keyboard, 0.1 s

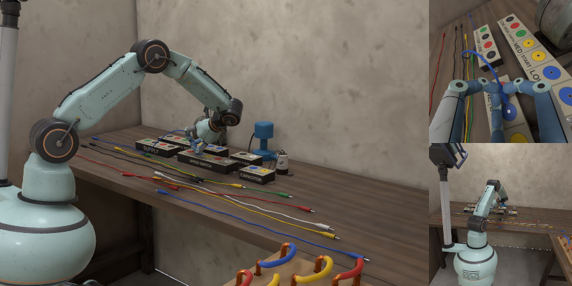R -85 495 1796, -56 60 58, 77 63 9, 6, tips 0 -11 131, 9 8 132, -10 -3 130. Base. Camera 560, 0 26 96, 100 1 0

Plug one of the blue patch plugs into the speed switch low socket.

> d1 r1 s1 x6
